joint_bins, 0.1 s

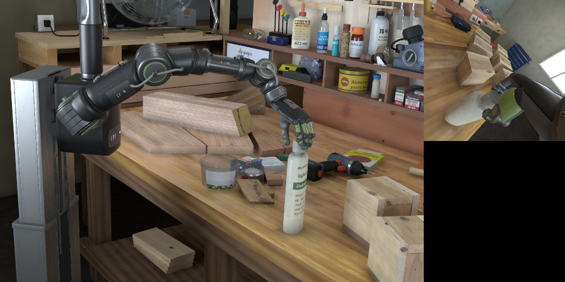R joints 131 -3 29 55 -55 -58 61, 659 -34 263, 2 -3 -100, 93 -38 3, 44, tips 16 20 113, 25 80 114, 6 80 114, -11 81 112, -28 79 98. Torso joints 815. Camera 701 -1643 731, -17 94 -29, 98 18 3

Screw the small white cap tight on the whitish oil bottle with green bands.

123 147 143 133 129 139 82 134 128 128 128 128 128 128 128 128 128 128 128 128 128 128 128 128
